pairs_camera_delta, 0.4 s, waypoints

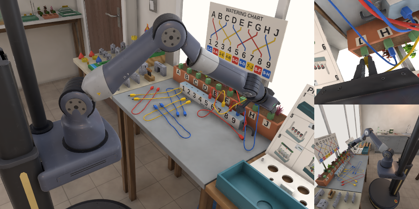R 456 17 1077, 63 38 68, -51 -46 73, 12. Base. Camera 1532, 1 -85 -53

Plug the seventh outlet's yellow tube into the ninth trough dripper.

position x=-2 y=+12 z=+7 rotation rx=-0.3 ry=-0.3 rz=+0.5 grip=-12 | base forward=+0 left=+0 turn_left=+0.0
